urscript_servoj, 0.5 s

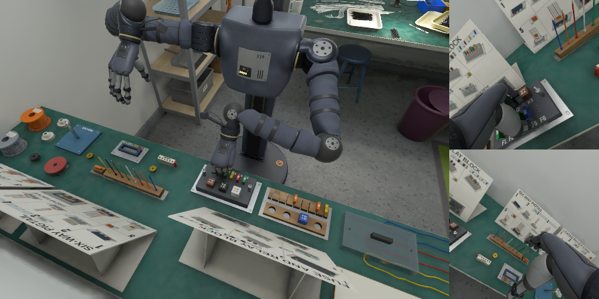R joints 112 72 -74 124 -93 93 -129, 439 -289 326, 0 0 -100, 100 0 0, 96, tips 15 -12 123, 21 106 124, 4 106 125, -13 107 122, -28 104 102. L joints 67 20 -79 116 34 -100 85, 474 2 68, -1 0 -100, -100 -1 1, 13, tips 16 -27 124, 17 -65 125, 7 -45 63, -10 -42 56, -22 -42 51. Torso joints 631. Base. Camera 905 204 796, -57 -24 -79, -37 93 -2
servoj([1.9496, 1.2600, -1.2965, 2.1708, -1.6278, 1.6316, -2.2433]) # right
rq_move(0) # right
set_thumb([0.015, -0.012, 0.123]) # right
set_index([0.021, 0.106, 0.124]) # right
set_middle([0.004, 0.106, 0.125]) # right
set_ring([-0.013, 0.107, 0.122]) # right
set_little([-0.028, 0.104, 0.102]) # right
servoj([1.1613, 0.3576, -1.3810, 2.0285, 0.5893, -1.7517, 1.4800]) # left
rq_move(220) # left
set_thumb([0.016, -0.027, 0.124]) # left
set_index([0.017, -0.065, 0.125]) # left
set_middle([0.007, -0.045, 0.063]) # left
set_ring([-0.010, -0.042, 0.056]) # left
set_little([-0.022, -0.042, 0.051]) # left
set_torso([0.631])
set_base([0.000, 0.000, 0.0000])

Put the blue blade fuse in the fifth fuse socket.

servoj([1.9481, 1.2567, -1.2980, 2.1661, -1.6295, 1.6309, -2.2448]) # right
servoj([1.1488, 0.3590, -1.3936, 2.0164, 0.5768, -1.7393, 1.4774]) # left
rq_move(255) # left
set_thumb([0.020, -0.065, 0.107]) # left
set_index([0.023, -0.028, 0.107]) # left
set_ring([-0.011, -0.042, 0.056]) # left
set_base([0.000, 0.000, 0.0002])
